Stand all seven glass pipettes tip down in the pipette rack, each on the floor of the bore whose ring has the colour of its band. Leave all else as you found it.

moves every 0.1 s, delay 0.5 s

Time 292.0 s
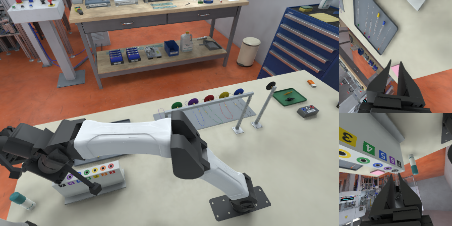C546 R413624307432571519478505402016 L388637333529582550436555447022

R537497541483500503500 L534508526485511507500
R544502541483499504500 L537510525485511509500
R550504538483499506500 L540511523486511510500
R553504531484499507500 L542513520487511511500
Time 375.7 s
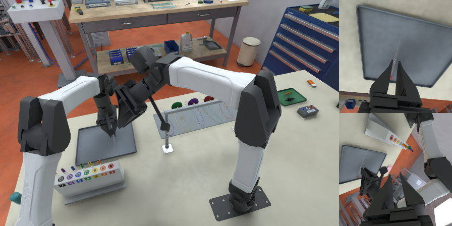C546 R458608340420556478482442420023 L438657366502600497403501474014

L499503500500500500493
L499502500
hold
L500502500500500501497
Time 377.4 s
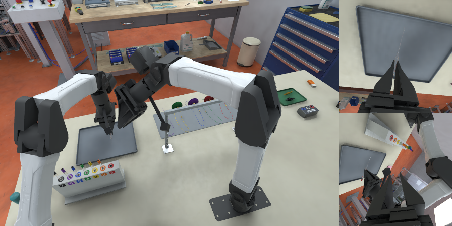C546 R458608340420556478482442420023 L438648365503600502402503480006

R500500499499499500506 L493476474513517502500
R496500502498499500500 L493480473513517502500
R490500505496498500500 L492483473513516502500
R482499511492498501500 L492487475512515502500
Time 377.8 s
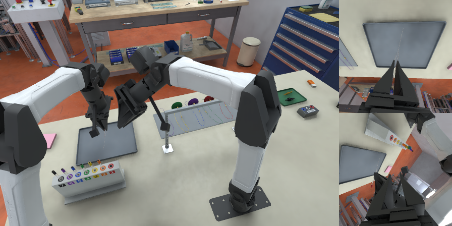C546 R458608340420556478482442420023 L437635358505599516400505501006

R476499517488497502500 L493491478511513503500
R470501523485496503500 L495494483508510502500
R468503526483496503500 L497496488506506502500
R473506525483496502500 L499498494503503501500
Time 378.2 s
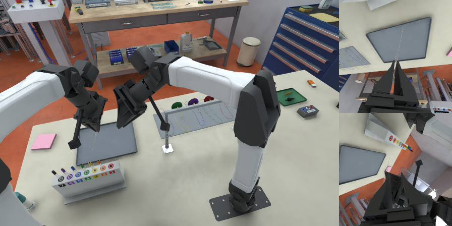C546 R457608340420555477482441421029 L434626348509595531403501524006

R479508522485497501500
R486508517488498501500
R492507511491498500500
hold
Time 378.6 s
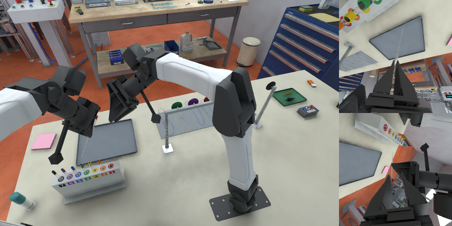C546 R448607348419548466488429430029 L432623341512590541408495538006

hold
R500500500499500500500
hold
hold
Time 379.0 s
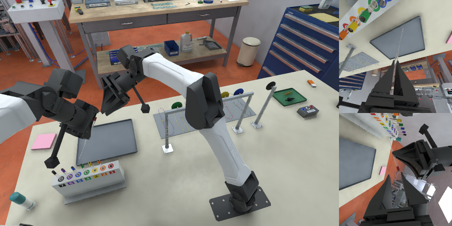C546 R440610356419539455492418443029 L431623340512590542408494539006

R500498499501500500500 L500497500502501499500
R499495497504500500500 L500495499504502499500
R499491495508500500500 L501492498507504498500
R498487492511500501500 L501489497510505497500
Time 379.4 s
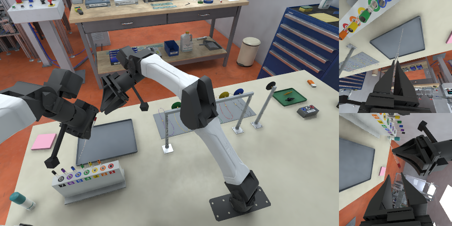C546 R440610356420538454493417445029 L431623340512590542408494539006

R498483488514499501500 L502485495513506496500
R499481487517499501500 L502482494515507496500
R499479486519500501500 L502483494515507496500
R500477487519500501500 L501486495513506497500
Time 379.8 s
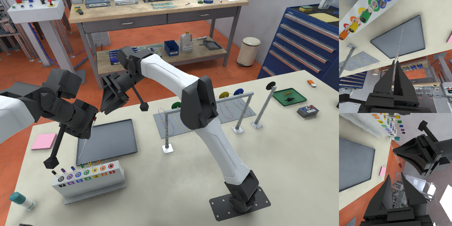C546 R439610355420539455492418443029 L431622339514588545409493541006

R501475487519500502500 L501489496510505498500
R502476487519499502500 L500492498507503499500
R502478489517499502500 L500496499
R503482491514500501500
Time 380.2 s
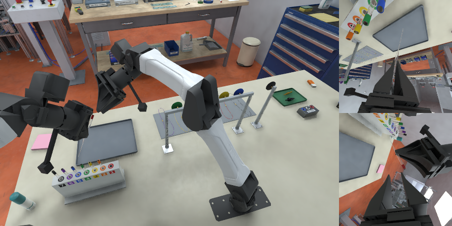C546 R439603351420546462494430429029 L432616337522579558412491547006

R503486493511500501500
R503490495507500501500
R501495498504500501500
hold
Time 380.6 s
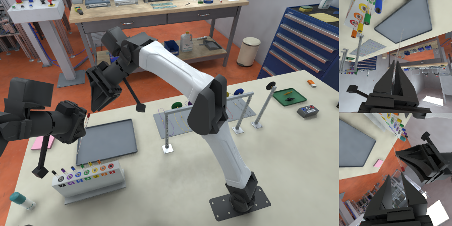C546 R439594346419553473495450414029 L432612336527571565414487550006

hold
R500499500
hold
R497502499
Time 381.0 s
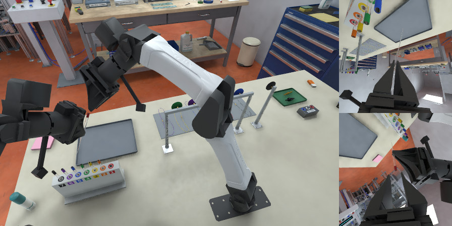C546 R440590343419555480496460408029 L432612336527571565414487550006

R494506497
R490511496
R487514494
R486514493
R487513493
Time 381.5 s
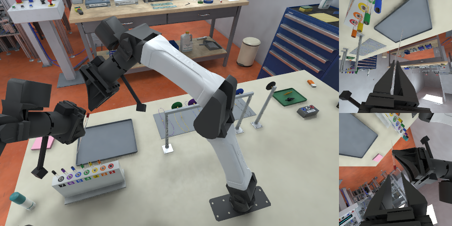C546 R440590343419555480496461408029 L432612336527571565414487550006

R490509495
R494506496
R497502498
hold
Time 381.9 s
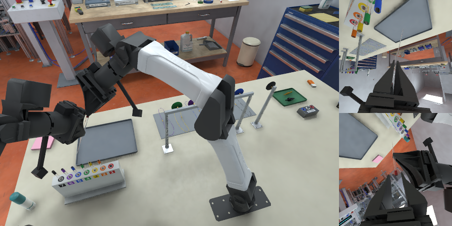C546 R436595341419555480496461408029 L432612336527571565414487550006

R499500500500501501479
hold
R499500500
R499500500500500500500
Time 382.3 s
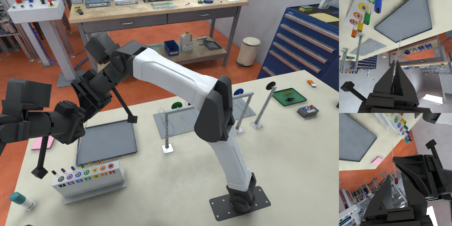C546 R433598339419555480496461408029 L432612336527571565414487550006

hold
hold
L501500500501501500512
hold
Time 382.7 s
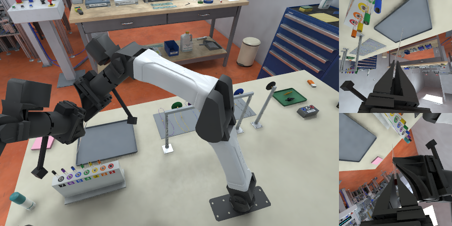C546 R433598339418554480496461408007 L432612336527571565414487550006

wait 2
L500499500500500500504
L499497498
L498495495
L494493493500500499500
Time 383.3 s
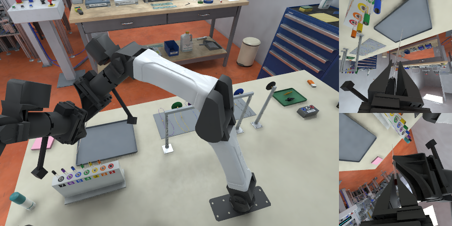C546 R433598339418554481496461408007 L432612336527570566414486550018

L488492491499500498500
R502499499501501499500 L480494492499501497500
R506497497503502497500 L473497495499501496500
R513495493506503494500 L470502499499501496500
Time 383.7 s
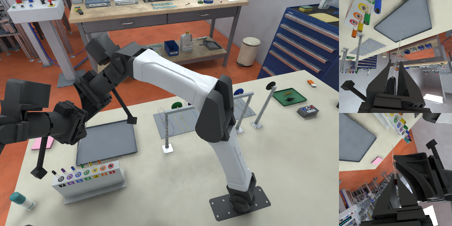C546 R433598339418554481496461408007 L432611335527570566414486550022

R518494490508505491500 L470504502499500495500
R522493487510506489500 L476505502
R525493485512507488500 L483504502500501497500
R527494483513508487500 L491502501500501498500
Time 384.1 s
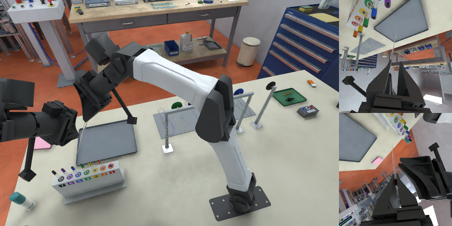C546 R434598339419556482494462408007 L425609333530570565414490550022

R525495482513508487500 L497501500
R520496480512507488500
R515497477512507489500
R509496476510506491500
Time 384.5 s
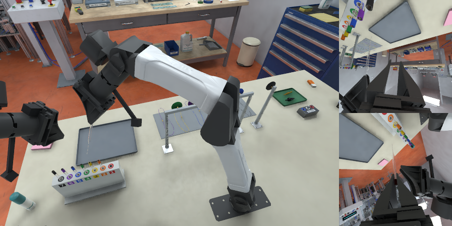C546 R441595334426568495484475405007 L416611334533569564414494550022

R504497478508505493500
R500499483505503495500
R500501488503502497500
hold
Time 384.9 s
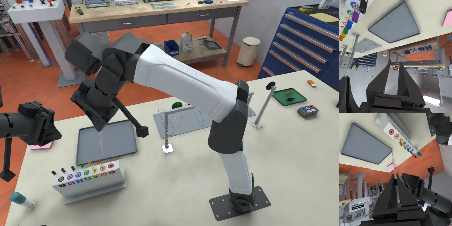C546 R449594326439578513472494404007 L415611334533569564414495550022

hold
R499500500
R499500500
hold
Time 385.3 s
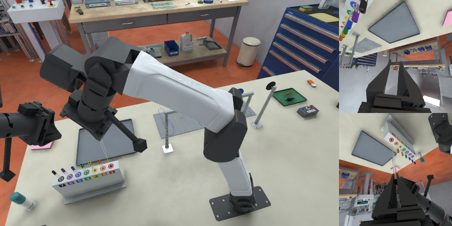C546 R450594320446581522468504405007 L415611334533569564414495550022

hold
R499504501500501499500
R499507501
R498509501501500498500
R497508501
R498505502
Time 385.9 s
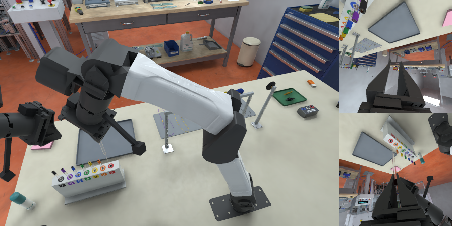C546 R450594319446581522468504405007 L415611334533569564414495550022

hold
hold
hold
R500501500
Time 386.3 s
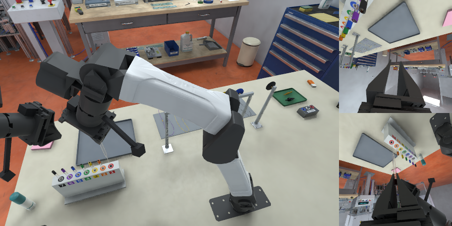C546 R449596319448582523467505406007 L415611334533569564414495550022

R500503500500501500500
R499506501500501499500
R499508500
R499507500
R499506501
